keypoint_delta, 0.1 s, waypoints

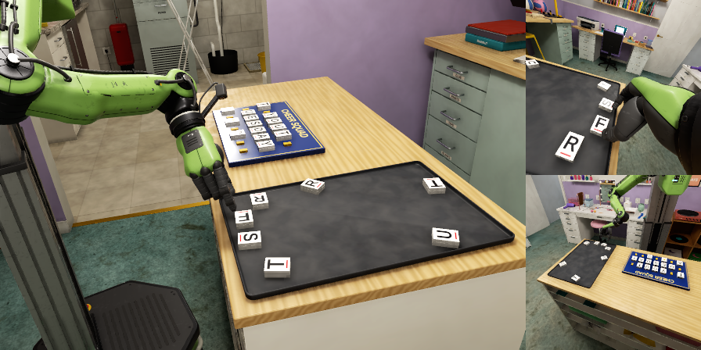R -87 401 660, 36 93 -4, 12 -9 -99, 30, tips 15 16 125, 15 77 125, 6 44 74, -10 40 66. Base. Camera 1344, -3 48 88, 100 7 0

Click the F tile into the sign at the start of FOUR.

R518524502497501502499499493t500500500i500500500m500500500r500500500 B500500500
